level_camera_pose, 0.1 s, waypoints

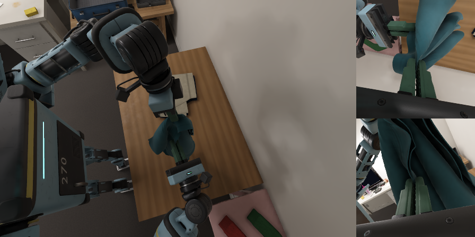R -11 552 117, -36 -5 93, 88 32 36, 3. L -11 431 169, 25 93 -26, -5 28 96, 4. Base. Camera 1763, 0 94 35, 100 0 0
R497638279464495593588532536003 L497608292525593474495528596004 B500500500

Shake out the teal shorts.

R499633275466511593591529530005 L497607293526593473474533591000 B501500500
